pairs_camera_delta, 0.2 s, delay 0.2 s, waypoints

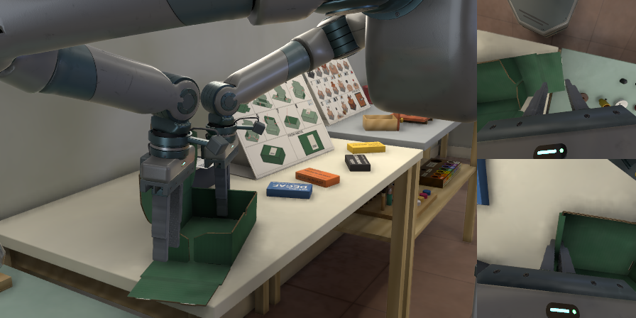R -35 116 1328, 1 96 28, -23 28 -93, 9. L -122 149 972, -7 95 30, -24 27 -93, 46. Base. Camera 1278, -2 -96 -27

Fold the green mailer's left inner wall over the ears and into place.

R: position x=+0 y=-1 z=+3 rotation rx=-5.2 ry=-0.2 rz=+1.1 grip=-1 | L: position x=-16 y=+54 z=-52 rotation rx=-1.3 ry=+1.1 rz=-3.8 | base forward=+0 left=+0 turn_left=+0.0
